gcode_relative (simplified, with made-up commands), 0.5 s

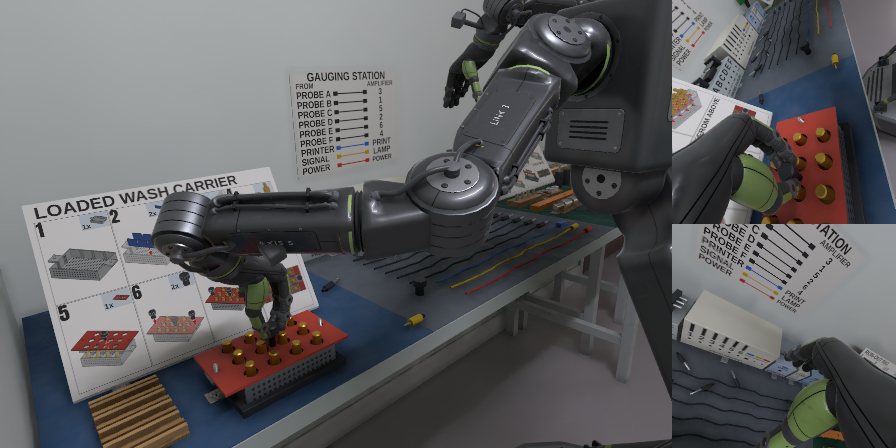R 424 51 363, 0 0 -100, 100 0 0, 96, tips 15 -12 123, 21 106 124, 4 106 125, -13 107 122, -28 104 102. L 119 638 74, 4 -4 -100, -66 75 -6, 15, tips 15 -30 124, 24 -59 125, 6 -60 125, -11 -43 56, -22 -42 51. Base. Camera -444 750 394, 89 -36 -29, -39 -92 -6

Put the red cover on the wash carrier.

T2 G91 G1 X-0.1 Y0.4 Z1.0 A0.0 B0.0 C0.0 S39.7
T2 M100 (thumb) -3.0 42.5 10.7
T2 M100 (index) 3.3 -30.8 4.9
T2 M100 (middle) 0.8 -29.7 5.9
T2 M100 (ring) 0.7 2.8 2.8
T2 M100 (little) -0.2 0.7 3.2
